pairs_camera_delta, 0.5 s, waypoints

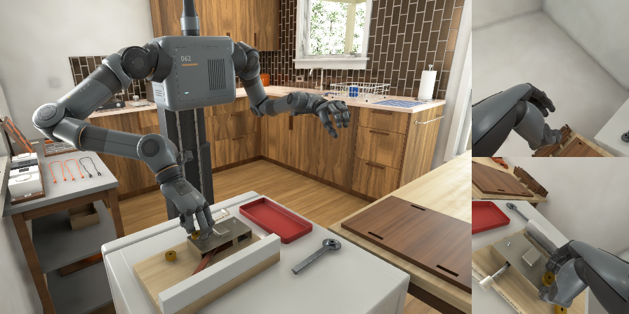R -96 180 696, 6 94 34, 71 20 -68, 36, tips 17 20 123, 26 73 125, 6 73 125, -13 40 67. L 320 -89 895, 18 85 -49, -10 51 85, 36, tips 17 -21 124, 26 -73 125, 6 -73 124, -13 -40 67. Camera 482, -4 -94 -33

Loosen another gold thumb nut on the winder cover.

R: position x=+0 y=+6 z=-2 rotation rx=+2.9 ry=+60.3 rz=+21.2 grip=-1 thumb thumb_x=+0 thumb_y=+0 thumb_z=+0 index index_x=+0 index_y=+0 index_z=+0 middle middle_x=+0 middle_y=-1 middle_z=+0 ring ring_x=+0 ring_y=+1 ring_z=-1 | L: position x=+1 y=+0 z=+0 grip=+1 thumb thumb_x=+0 thumb_y=-1 thumb_z=+0 index index_x=+0 index_y=+0 index_z=+0 middle middle_x=+0 middle_y=-1 middle_z=+0 ring ring_x=+0 ring_y=+0 ring_z=+0
